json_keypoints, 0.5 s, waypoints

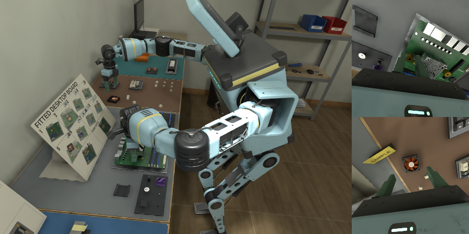R 652 -378 98, -1 0 -100, -40 -92 1, 82. L 520 173 57, 0 1 -100, 0 -100 -1, 26. Base. Camera 491 896 764, -15 -81 -57, -99 14 7
{"right": {"points": [653.0, -377.7, 217.6, 672.6, -331.4, 97.3, 632.2, -425.1, 97.9]}, "left": {"points": [520.4, 172.1, 176.6, 520.2, 150.3, 56.4, 520.0, 196.0, 56.8]}, "base": [0.0, 0.0, 0.000]}

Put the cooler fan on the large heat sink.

{"right": {"points": [649.4, -378.4, 185.8, 669.4, -332.2, 65.5, 628.1, -425.5, 66.1]}, "left": {"points": [519.1, 177.4, 214.6, 518.6, 155.8, 94.4, 518.7, 201.5, 94.9]}, "base": [-0.1, 0.1, 0.000]}
